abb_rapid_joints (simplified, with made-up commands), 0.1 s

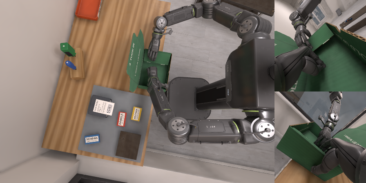R joints 21 50 -33 91 106 -62 -76, 454 -207 865, 6 31 -95, 14 94 32, 61, tips 12 6 104, 17 79 105, 3 79 105, -11 75 102, -23 70 92. L joints 82 10 -126 81 -32 10 111, 454 -99 833, 2 -18 -98, -5 98 -18, 0, tips 11 -41 99, 18 -35 103, 3 -40 103, -11 -42 102, -23 -44 92. Torso joints 770. Base. Camera 564 171 1865, -1 -13 -99, -100 -6 2
T_ROB_R: MoveAbsJ [20.6,50.4,-32.8,91.1,106.2,-62.5,-76.4], v10, fine, tool0;
T_ROB_R: g_MoveTo 60.7;
T_ROB_R: Set_thumb [12.4,5.7,104.3];
T_ROB_R: Set_index [17.4,79.0,105.2];
T_ROB_R: Set_middle [3.1,78.9,105.0];
T_ROB_R: Set_ring [-10.9,75.2,101.8];
T_ROB_R: Set_little [-23.0,70.1,91.7];
T_ROB_L: MoveAbsJ [82.0,10.1,-126.4,81.1,-31.7,9.9,110.5], v10, fine, tool0;
T_ROB_L: g_MoveTo 0.0;
T_ROB_L: Set_thumb [11.4,-40.8,99.1];
T_ROB_L: Set_index [18.5,-35.2,103.0];
T_ROB_L: Set_middle [2.9,-40.1,103.0];
T_ROB_L: Set_ring [-10.5,-42.3,101.8];
T_ROB_L: Set_little [-22.6,-44.3,91.8];
Set_torso [769.9];
Set_base [0.0,0.0,0.0];

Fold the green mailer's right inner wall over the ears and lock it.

T_ROB_R: MoveAbsJ [23.5,50.8,-36.4,92.7,99.5,-62.5,-70.3], v150, fine, tool0;
T_ROB_R: g_MoveTo 54.4;
T_ROB_R: Set_thumb [12.4,10.9,104.2];
T_ROB_R: Set_index [17.9,78.4,105.3];
T_ROB_R: Set_middle [3.1,78.4,105.7];
T_ROB_R: Set_ring [-10.3,74.7,101.8];
T_ROB_R: Set_little [-23.0,65.1,91.7];
T_ROB_L: MoveAbsJ [80.4,9.9,-126.1,79.5,-32.0,10.6,109.7], v80, fine, tool0;
T_ROB_L: Set_thumb [8.4,-37.4,99.5];
T_ROB_L: Set_index [22.0,-41.1,105.5];
T_ROB_L: Set_middle [2.8,-41.3,105.3];
T_ROB_L: Set_ring [-10.5,-42.9,101.9];
T_ROB_L: Set_little [-22.7,-45.1,91.8];
Set_torso [768.8];
Set_base [0.1,-0.2,0.0];
